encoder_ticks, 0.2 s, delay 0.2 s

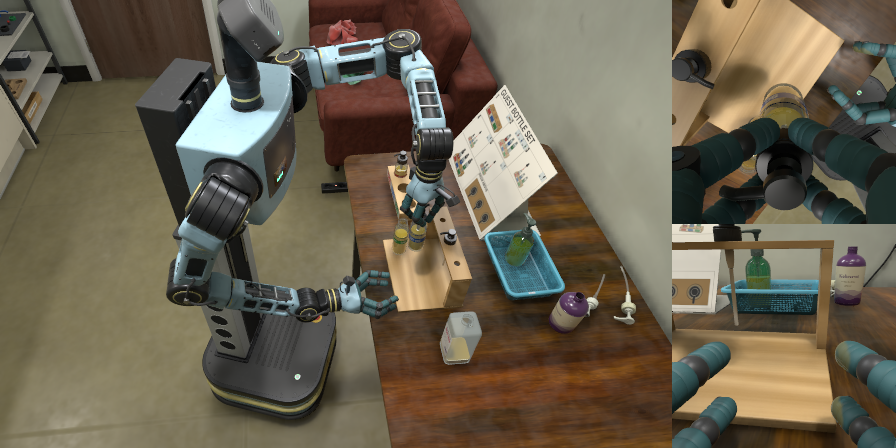R joints -30 5 -19 93 -18 25 100, 398 -56 57, 90 44 -4, 44 -90 0, 58, tips 19 -37 131, 19 37 131, -19 37 131, -19 -37 131. L joints 101 23 -100 99 -82 82 -54, 444 36 267, 1 -1 -100, -62 -79 0, 4, tips 19 10 130, 19 -10 130, -19 -12 131, -19 12 131. Torso joints 709. Base. Camera 426 -781 1132, -15 64 -75, 97 23 0
1712,2102,1834,3105,1847,2329,3191,58,19,-37,131,19,37,131,-19,37,131,-19,-37,131,3194,2315,909,3170,1120,2985,1430,4,19,10,130,19,-10,130,-19,-12,131,-19,12,131,709,0,0,2048

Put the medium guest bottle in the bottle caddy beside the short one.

1710,2102,1834,3108,1847,2328,3191,58,19,-38,131,19,37,131,-19,38,131,-19,-38,131,3263,2583,860,3352,1132,2998,1966,0,18,4,128,19,1,125,-19,1,125,-19,-2,125,709,0,0,2048
